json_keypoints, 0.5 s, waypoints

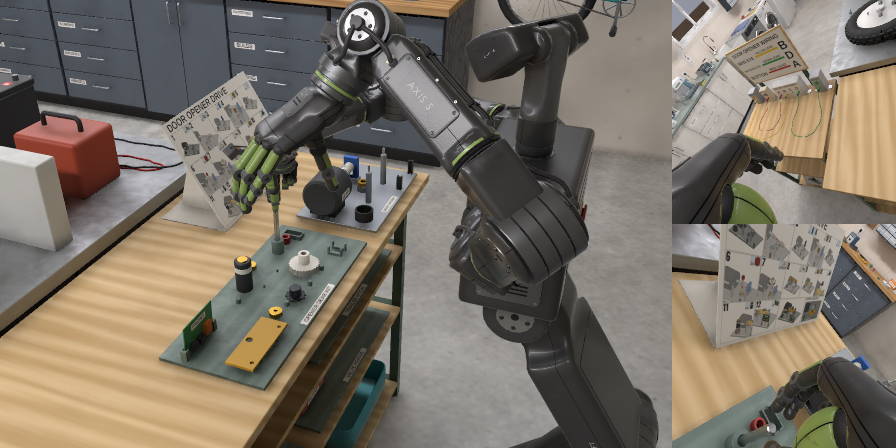R 586 -125 148, 1 0 -100, 50 -86 0, 26, tips 15 26 124, 24 66 126, 7 67 125, -10 40 66, -21 39 60. L 272 417 507, 0 0 -100, -77 -64 0, 96, tips 15 12 123, 21 -106 124, 4 -106 125, -13 -107 122, -28 -104 102. Base. Camera -101 1146 939, 33 -79 -51, -92 -38 -1
{"right": {"points": [585.7, -125.7, 268.3, 574.8, -105.5, 148.3, 597.8, -145.2, 148.3], "thumb": [14.9, 25.9, 123.9], "index": [23.8, 66.2, 125.5], "middle": [6.6, 67.4, 125.0], "ring": [-9.9, 40.2, 66.0], "little": [-21.2, 38.9, 59.7]}, "left": {"points": [272.0, 416.9, 627.1, 227.4, 380.3, 506.9, 316.5, 454.7, 507.3], "thumb": [15.0, 12.0, 123.1], "index": [21.1, -105.6, 124.2], "middle": [4.0, -106.2, 125.3], "ring": [-12.5, -106.9, 121.5], "little": [-28.1, -104.4, 102.2]}, "base": [0.0, 0.0, 0.000]}

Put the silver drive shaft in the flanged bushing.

{"right": {"points": [586.0, -124.9, 245.0, 576.1, -106.4, 125.0, 597.4, -143.4, 125.1], "thumb": [14.9, 27.6, 125.0], "index": [23.8, 65.6, 125.5], "middle": [6.6, 66.3, 125.0], "ring": [-9.9, 40.2, 66.9], "little": [-20.9, 38.8, 59.6]}, "left": {"points": [272.1, 416.8, 627.0, 227.2, 380.9, 506.8, 316.9, 454.5, 507.2]}, "base": [0.0, 0.3, 0.000]}
